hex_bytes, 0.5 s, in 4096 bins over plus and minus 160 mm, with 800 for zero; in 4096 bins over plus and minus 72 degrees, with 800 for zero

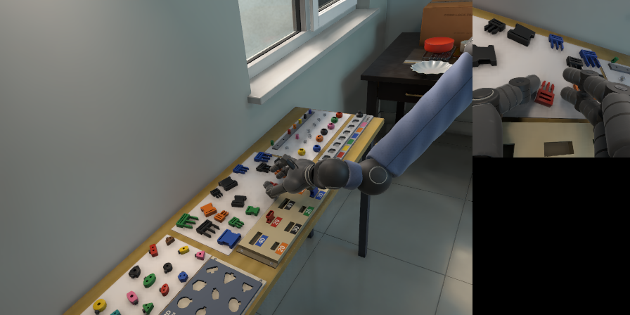R 17 647 888, -55 47 69, 64 -30 71, 29, tips 0 -27 177, 15 25 178, -15 25 178. Base. Camera 691, -8 53 85, 99 16 0

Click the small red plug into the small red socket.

7FE7F480B7FC80583ACE8800800800800800800800800800800800800
